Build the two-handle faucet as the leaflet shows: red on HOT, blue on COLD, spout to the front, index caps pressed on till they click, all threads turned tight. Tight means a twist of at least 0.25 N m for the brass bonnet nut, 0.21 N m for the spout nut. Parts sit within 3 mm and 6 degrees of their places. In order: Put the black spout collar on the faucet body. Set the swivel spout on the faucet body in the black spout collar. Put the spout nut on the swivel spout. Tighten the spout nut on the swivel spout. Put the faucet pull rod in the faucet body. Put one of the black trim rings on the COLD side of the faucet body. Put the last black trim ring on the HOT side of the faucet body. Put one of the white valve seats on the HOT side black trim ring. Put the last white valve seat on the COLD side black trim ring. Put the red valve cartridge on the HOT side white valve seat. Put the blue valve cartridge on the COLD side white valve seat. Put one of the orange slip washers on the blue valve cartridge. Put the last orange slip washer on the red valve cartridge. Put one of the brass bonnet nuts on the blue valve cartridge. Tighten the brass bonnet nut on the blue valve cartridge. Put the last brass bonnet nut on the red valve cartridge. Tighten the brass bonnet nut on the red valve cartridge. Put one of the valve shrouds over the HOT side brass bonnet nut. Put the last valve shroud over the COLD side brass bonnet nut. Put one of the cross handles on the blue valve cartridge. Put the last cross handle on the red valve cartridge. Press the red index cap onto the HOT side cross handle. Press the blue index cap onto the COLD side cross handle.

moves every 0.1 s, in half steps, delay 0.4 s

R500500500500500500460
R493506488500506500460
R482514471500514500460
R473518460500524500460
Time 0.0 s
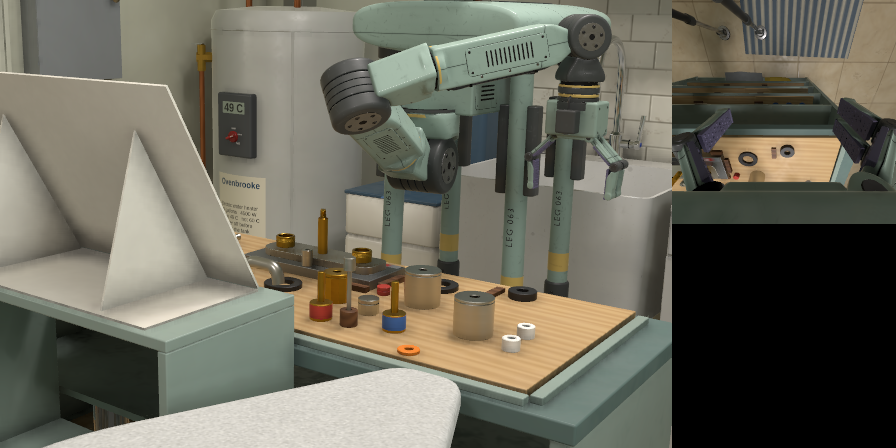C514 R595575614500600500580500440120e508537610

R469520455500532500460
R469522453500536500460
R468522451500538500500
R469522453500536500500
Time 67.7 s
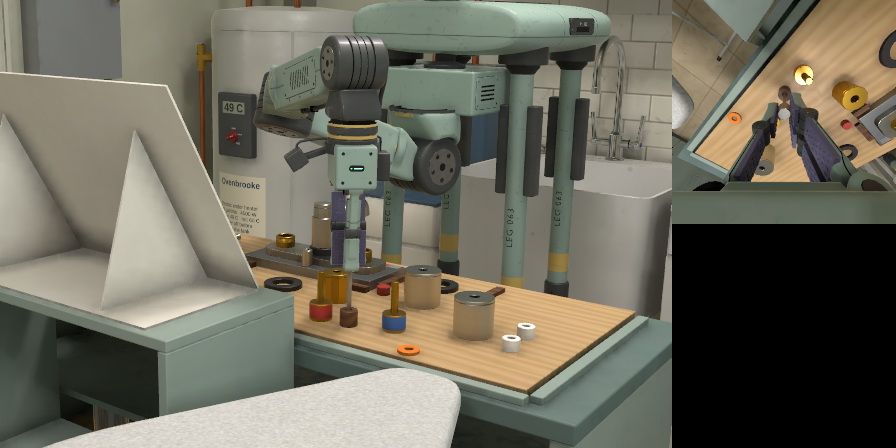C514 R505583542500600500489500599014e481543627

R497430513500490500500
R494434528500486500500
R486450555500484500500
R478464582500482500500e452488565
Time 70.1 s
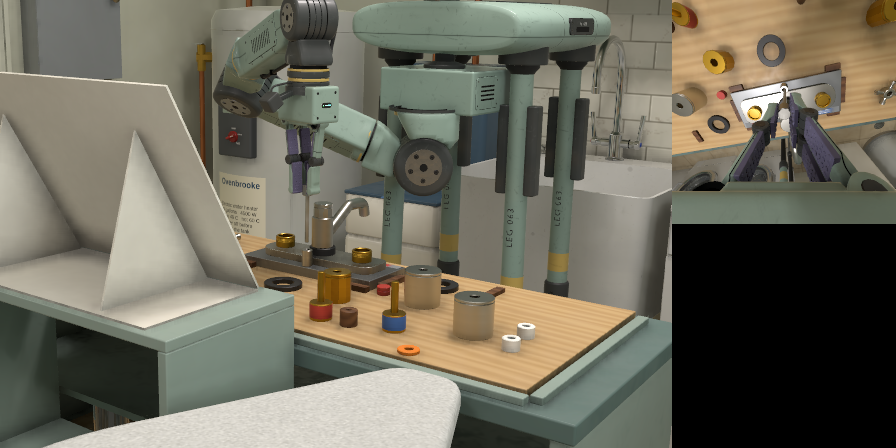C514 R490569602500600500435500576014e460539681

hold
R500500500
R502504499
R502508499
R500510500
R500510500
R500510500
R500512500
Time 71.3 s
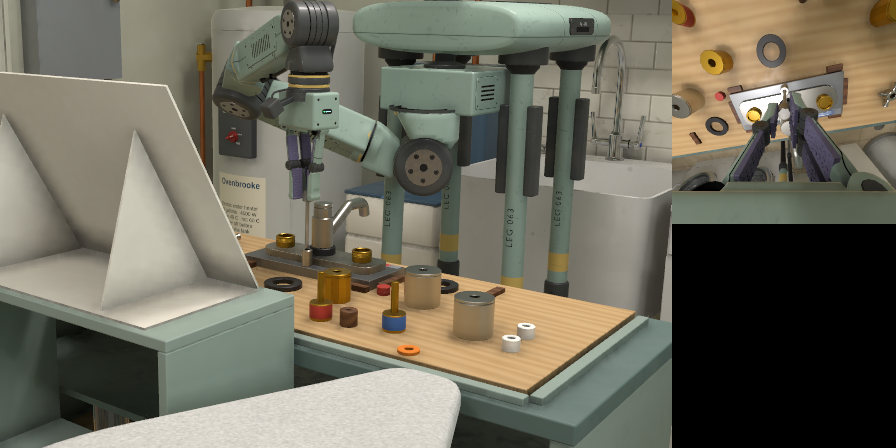C514 R490572602500600500435500576014e460540681

R500512500
R500512500
R500510500
R500510500
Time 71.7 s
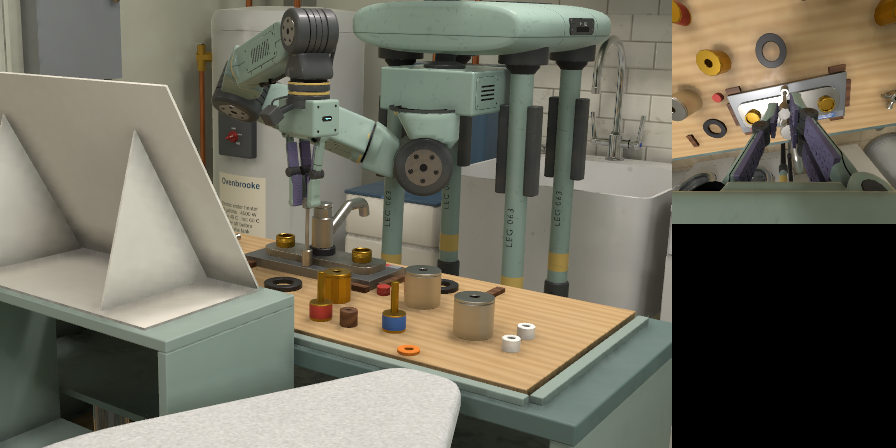C514 R490575602500600500435500576014e459542682

R500510500
R500508500
R500506500
hold
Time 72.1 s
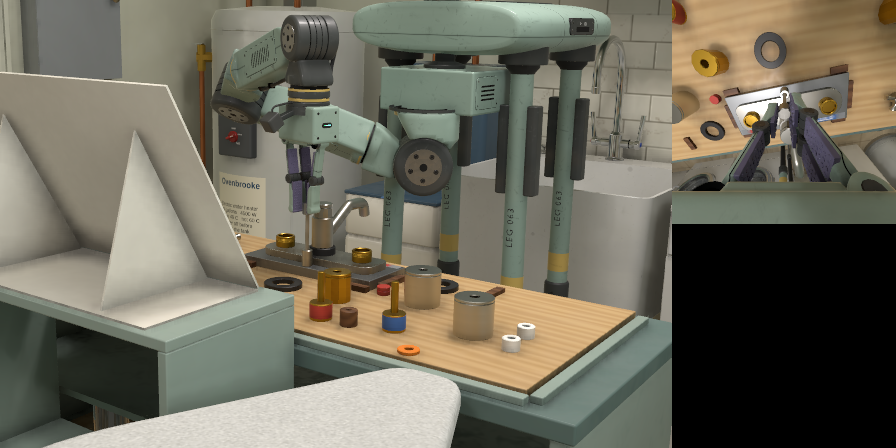C514 R490577602500600500434500576014e459543682

hold
R500502500500500500510
hold
hold
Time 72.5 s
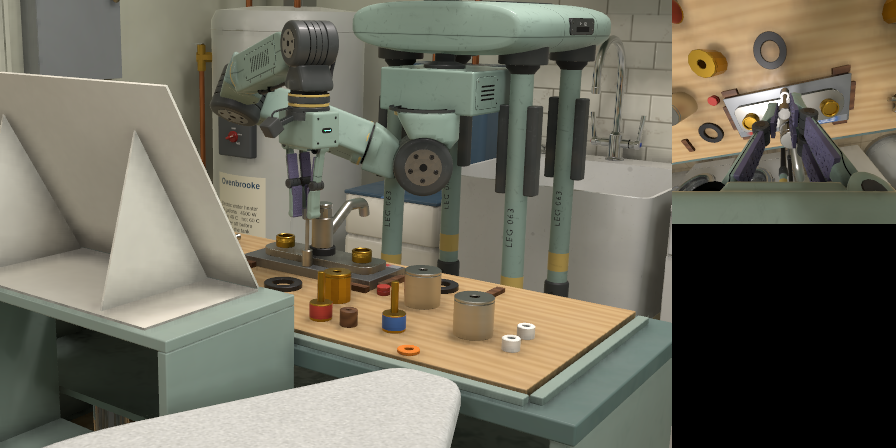C514 R490579602500600500435500576014e458543682

hold
hold
hold
hold
R500478500
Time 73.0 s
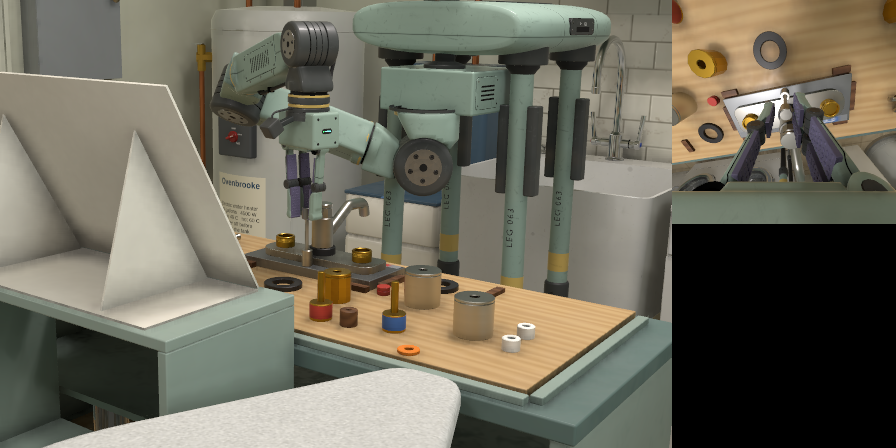C514 R490579602500600500435500576024e458544682

R496456495500502500540
R487452477500504500540
R476462458500508500540
R468492441500512500540
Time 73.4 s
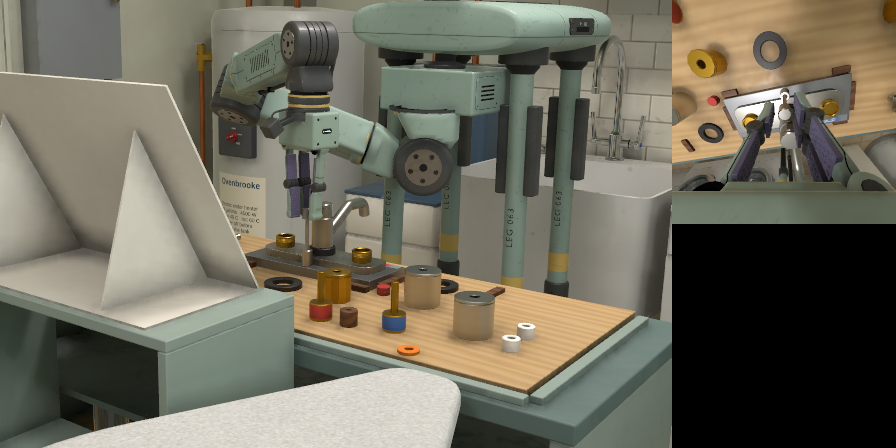C514 R490579602500600500435500576024e459543682

R464522436500514500540
R471556451500514500500
R483580473498514501500
R493588488498512501500e484542500
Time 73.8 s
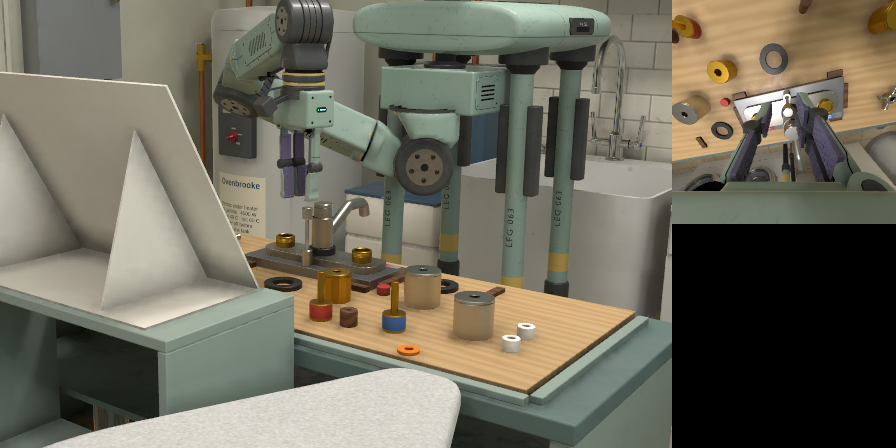C514 R488570597500600500437500578034e461539678

R498580494498512501500e485540504
R500564497498508501500
R500548500498506501500
R500526500
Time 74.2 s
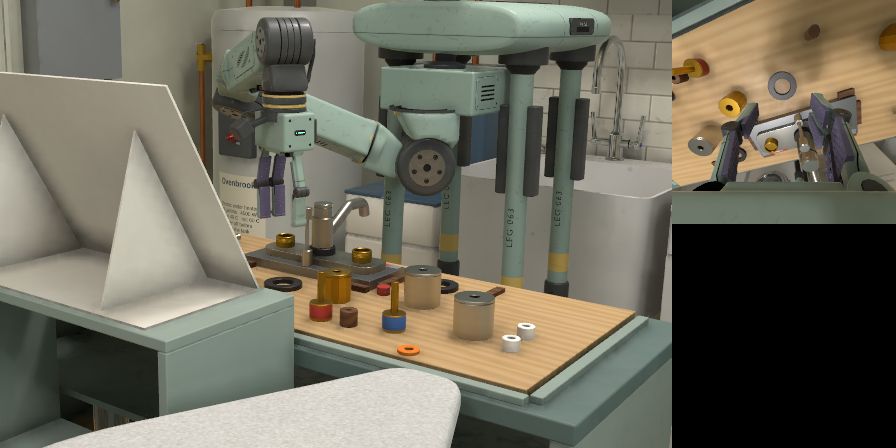C514 R482580587500600501445500584069e460542671

hold
R500500500
hold
hold
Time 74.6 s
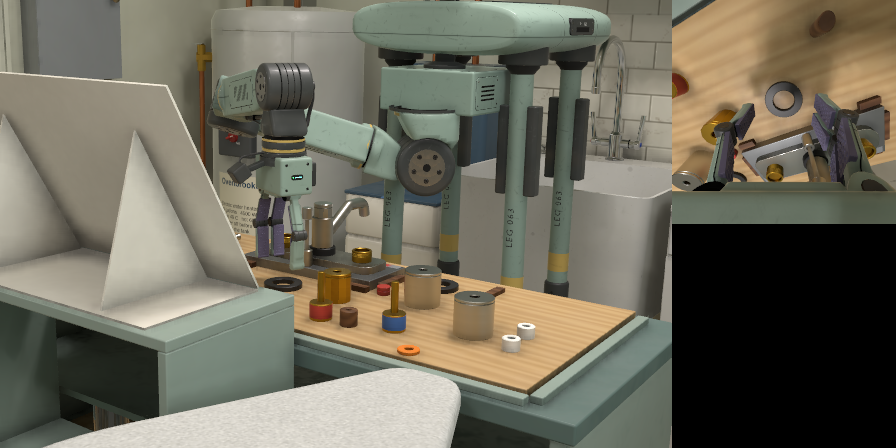C514 R482595586500600500451500587074e458549672

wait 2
R500514500
R500528500
R499532498
R500526500
R502514499
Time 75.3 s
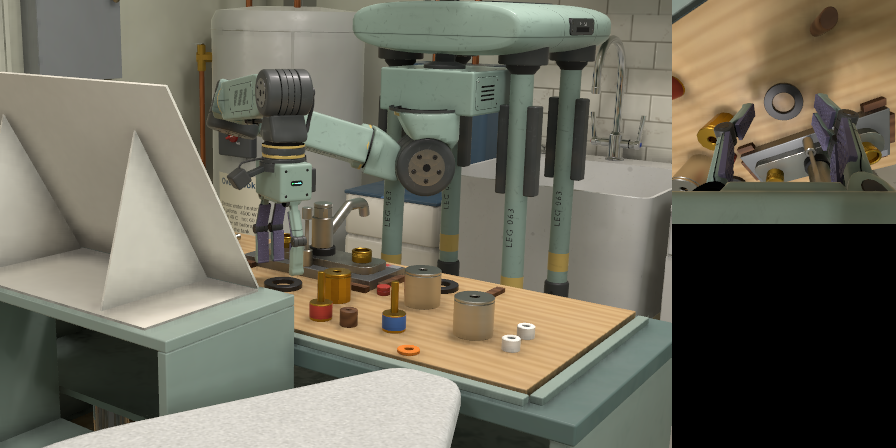C514 R481596586500600500451500587074e457549672

hold
R500500500
R500500500500500500476
hold
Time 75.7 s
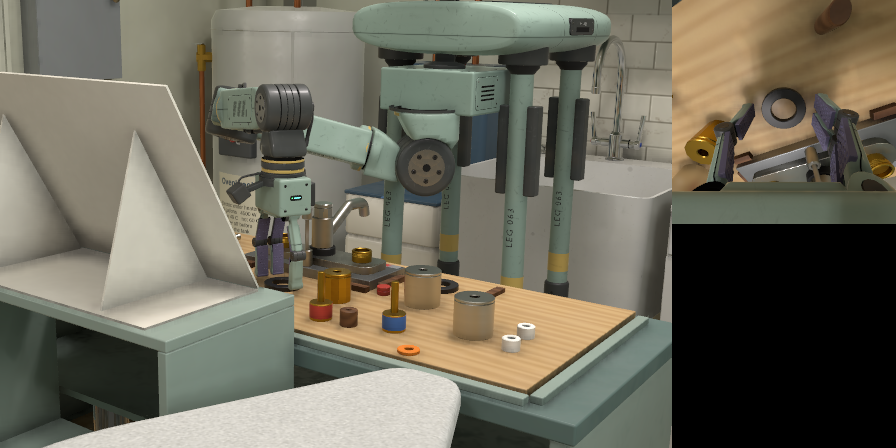C514 R481601586500600500451500587074e457552672

R500500500
hold
hold
hold
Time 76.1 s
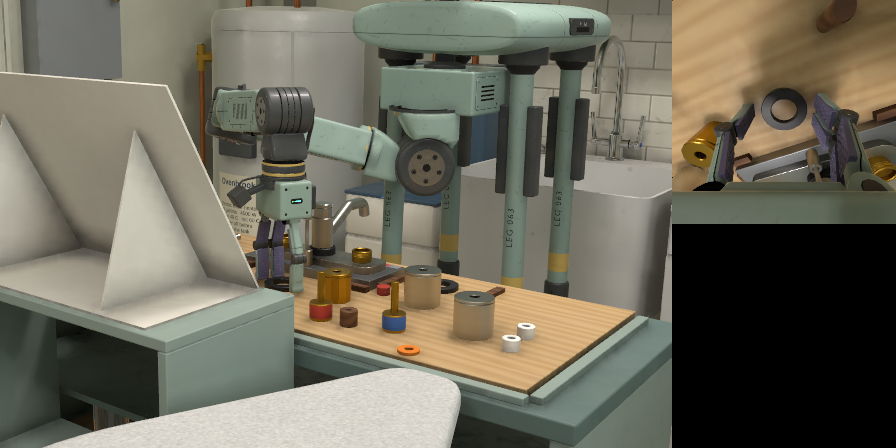C514 R481602586500600500451500587071e457552672

hold
R500500500500500500493
hold
hold
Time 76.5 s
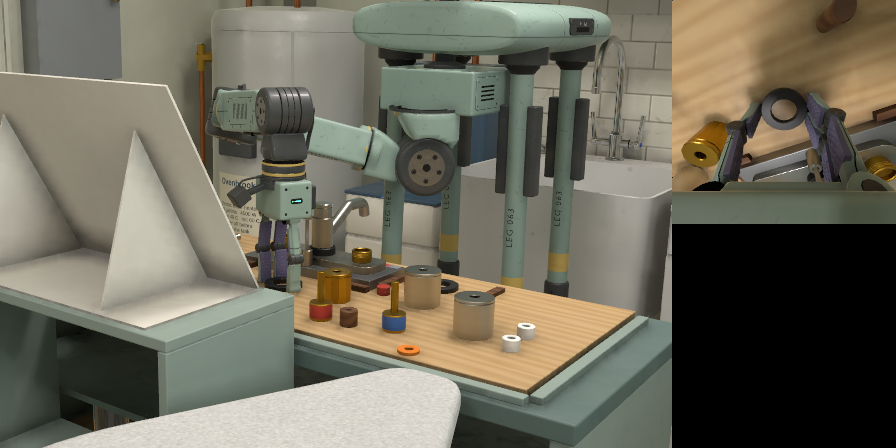C514 R481602586500600500451500587056e457552672

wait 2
R500474500500502500500
R500448500500506500500
R500432503500512500500
R499426506500518500500
R499416511500522500500
R501406520502526499500
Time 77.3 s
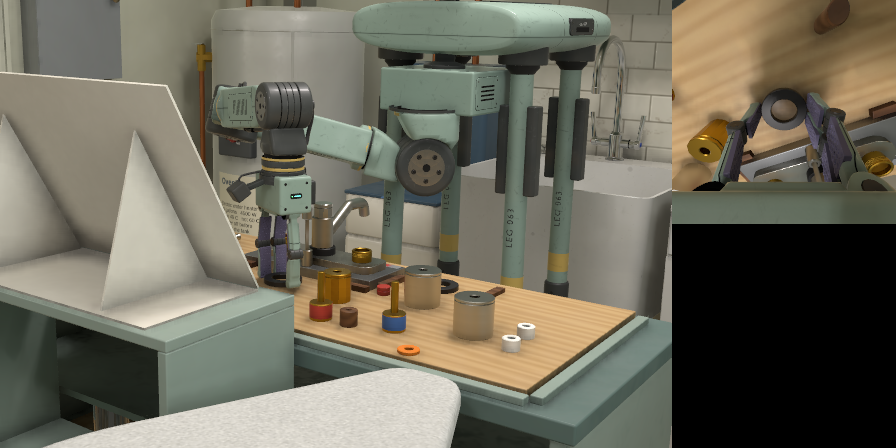C514 R481597586500600500453500588056e457549672

R500414538502526499500e514460527
R498432558500526500500e509470549
R497462582500526500500
R499488598502528499500
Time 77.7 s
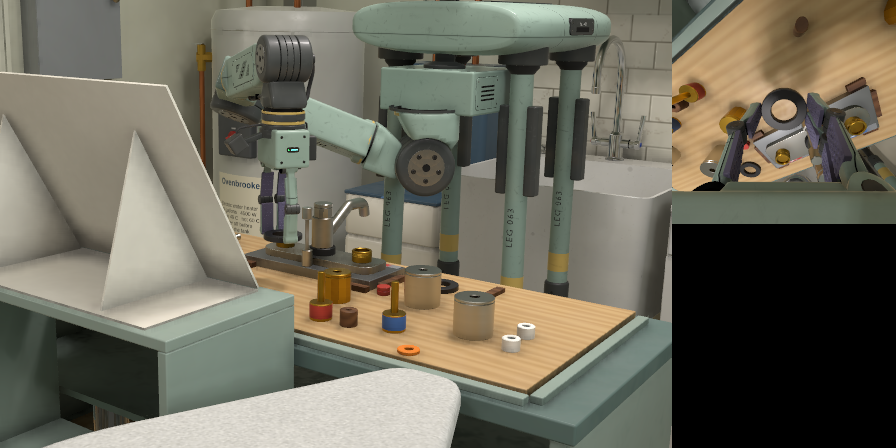C514 R481579589500600500468500595056e461539674

R499512601502528499500
R497530595502528499500
R498558571502526499500
R500580544502524499500
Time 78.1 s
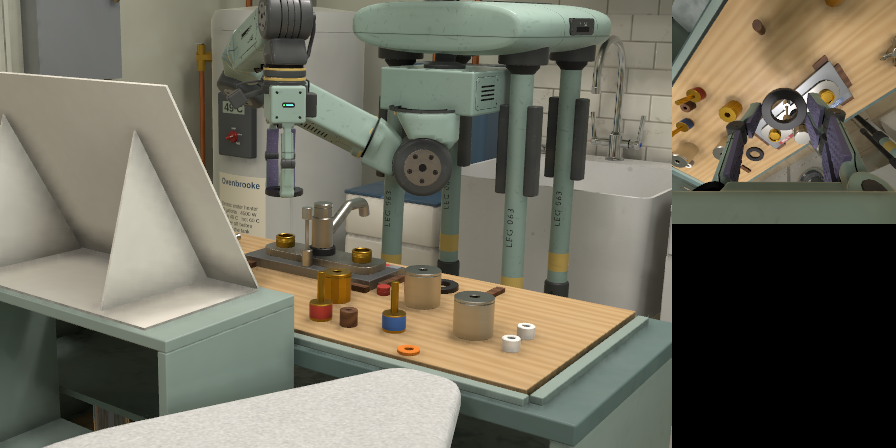C514 R481569602500600499485501599056e462535684

R499576521502518499500e493532526
R500558510502512499500
R501532504
hold
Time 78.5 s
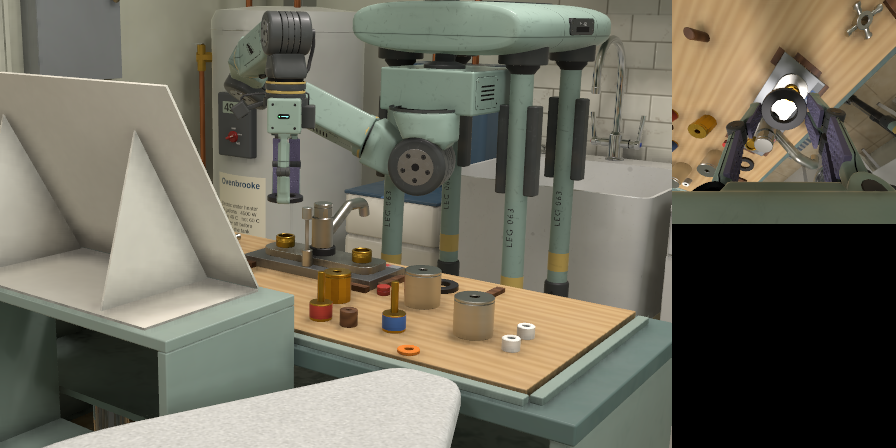C514 R481580620500600499507501600056e463539707

hold
hold
hold
hold
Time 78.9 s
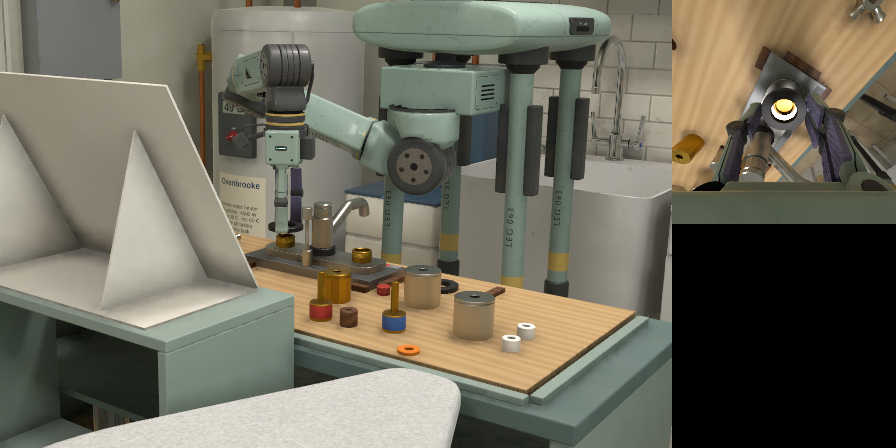C514 R481588622500600500513500599056e462543709

hold
R498502501
R498504501
R498506501
R500510500
R500512500
R501512502
R501510502
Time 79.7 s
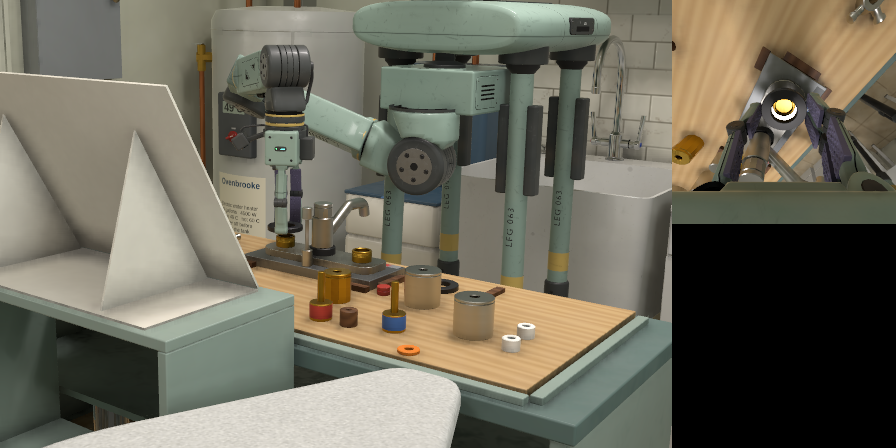C514 R481589622500600500512500599056e462543709

R500510500
R500512500
R500512500
R500510500
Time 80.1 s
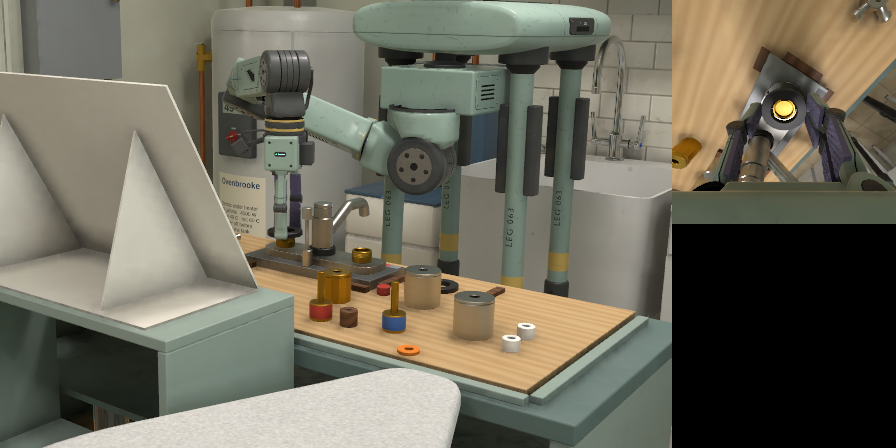C514 R481591622500600500512500599056e462544709

R500510500
R500510500
R500508500
R500504500
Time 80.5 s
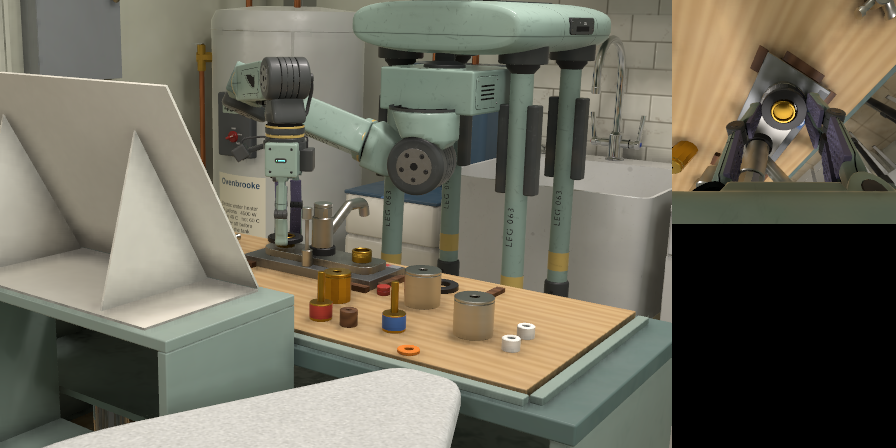C514 R481593622500600500512500599056e461545709

hold
hold
R500502500500500500510
hold
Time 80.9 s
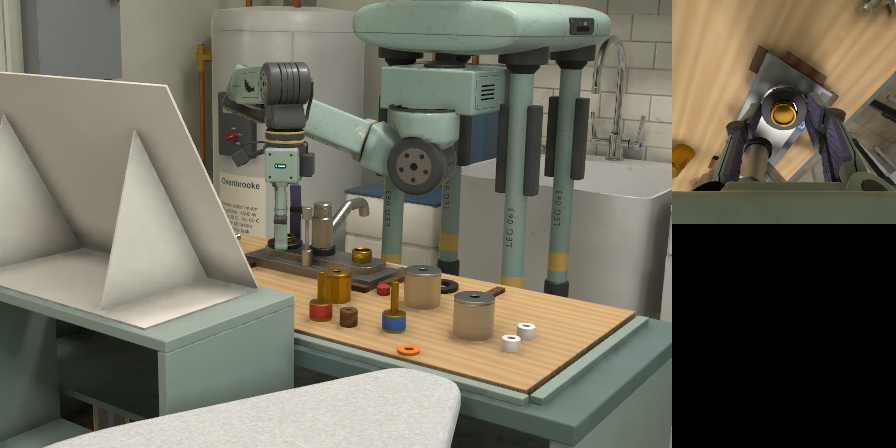C514 R481595622500600500513500599056e461546709

hold
hold
hold
hold
R500476500
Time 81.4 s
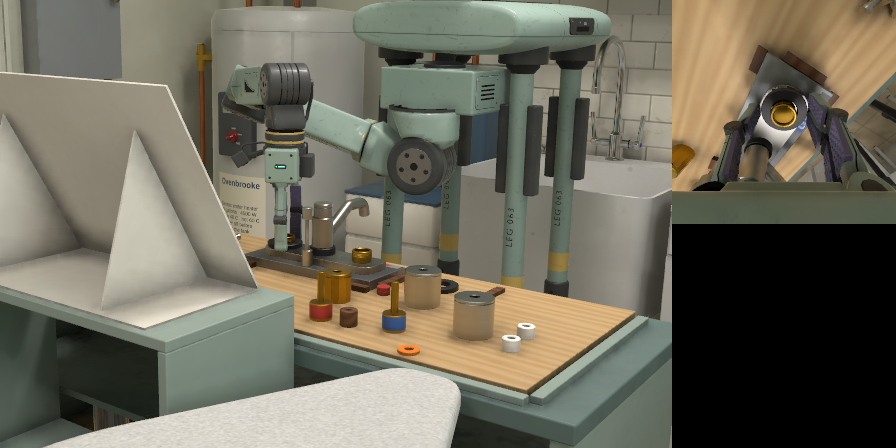C514 R481595622500600500513500599064e461546709

R500450500500500500508
R502430499500498500500
R505422496500494500500
R515416490500492500500e510466477
R530416483500492500500e510462464
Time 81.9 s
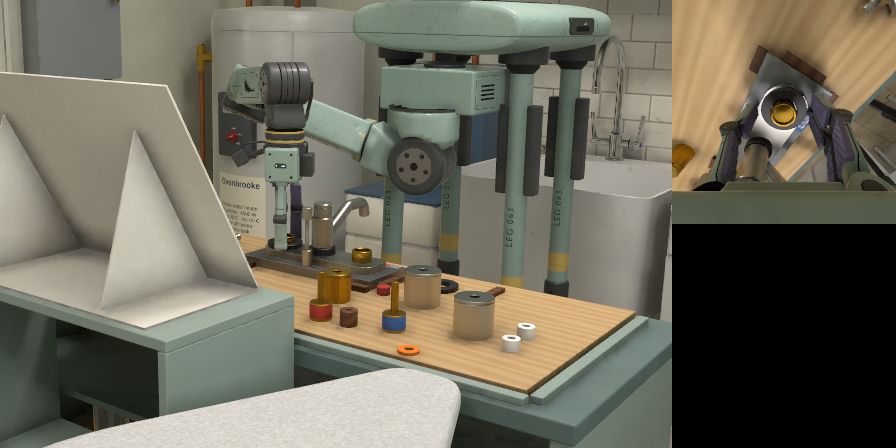C514 R481592622500600500512500599066e462543709

R555442466500492500500
R576474454500492500500
R587494448503490500500e497482417
R590500446500490500500e492498404
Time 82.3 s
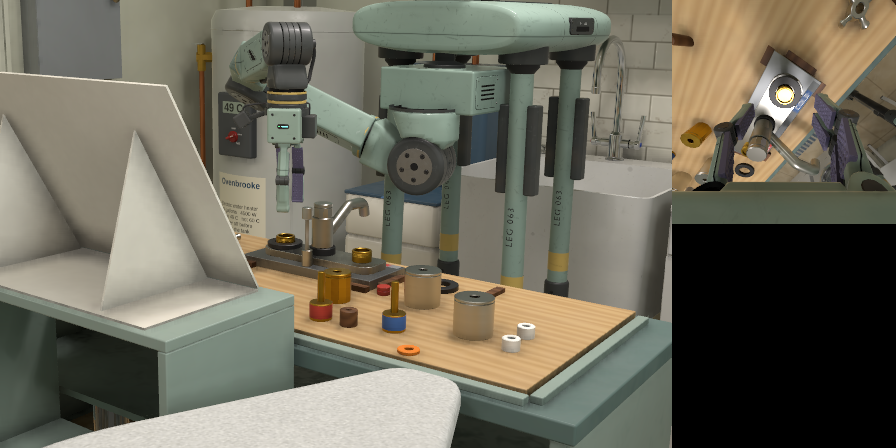C514 R483575620500600500508500600074e464536705

R588506444499490498500e497500404
R588512447499492498500e498510399
R585528449500492500500e502514403
R579544452500492500500e508512411
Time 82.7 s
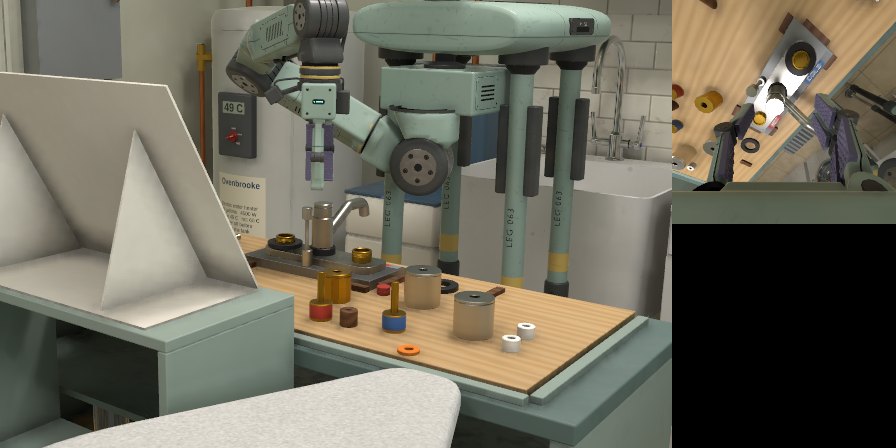C514 R499569611500600500502500600074e464531688

R573554457499490498500e504532409
R573556457499490498500e507536410
R572560455499492498500e519522418
R567558459499492498500e525514429
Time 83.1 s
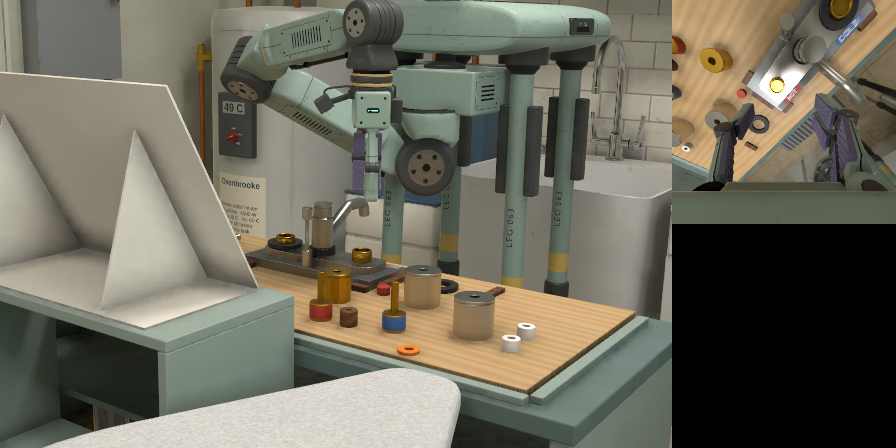C514 R518574599499600501495499600074e465532667

R553550467499494498500
R535540477
R517522489497498500500
hold
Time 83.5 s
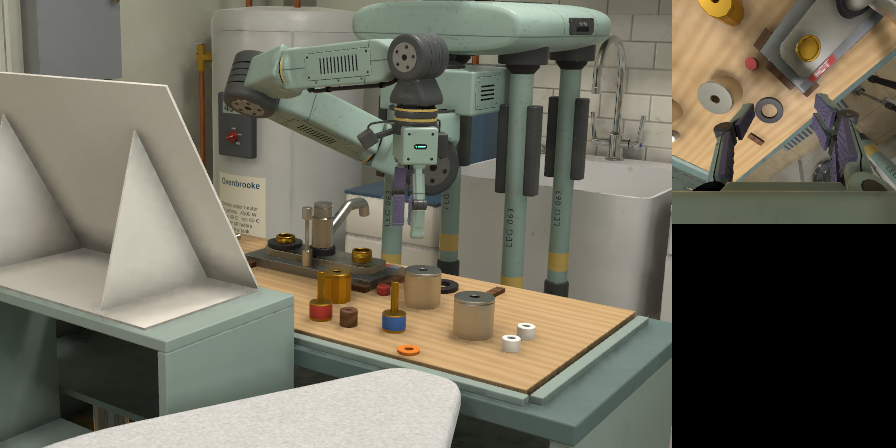C514 R532584591500600501490499599074e468537653

R500500500
hold
hold
hold
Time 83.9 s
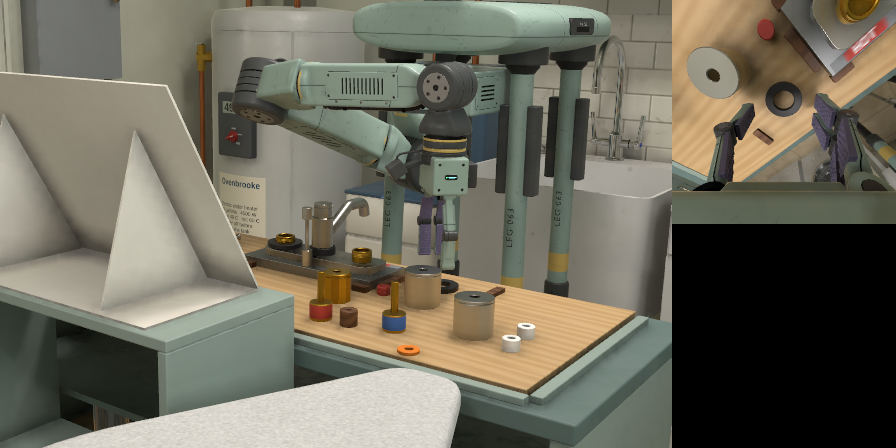C514 R540593586500600501486499599074e471539644

hold
R500518500
R500538500
R500544500
R502538499
